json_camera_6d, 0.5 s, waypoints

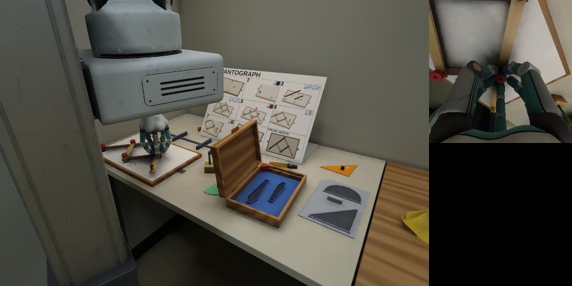R -222 25 968, 2 90 43, 76 26 -59, 26, tips 0 -21 146, 20 -7 146, 13 17 147, -12 17 146, -20 -7 146. Base. Camera 1266, -2 -90 -43
{"arm": {"position": [-0.222, 0.025, 0.968], "rotation": [0.645, -0.341, 0.683, 0.763, 0.261, -0.591], "gripper": 0.026, "thumb": [0.000, -0.021, 0.146], "index": [0.020, -0.007, 0.146], "middle": [0.013, 0.017, 0.147], "ring": [-0.012, 0.017, 0.146], "little": [-0.020, -0.007, 0.146]}, "base": [0.000, 0.000, 0.000]}

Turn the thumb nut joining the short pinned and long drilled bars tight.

{"arm": {"position": [-0.223, 0.023, 0.967], "rotation": [-0.349, -0.392, 0.851, 0.937, -0.171, 0.306], "gripper": 0.026, "thumb": [0.000, -0.021, 0.146], "index": [0.020, -0.007, 0.146], "middle": [0.013, 0.018, 0.147], "ring": [-0.013, 0.017, 0.146], "little": [-0.021, -0.006, 0.146]}, "base": [0.000, 0.000, 0.000]}
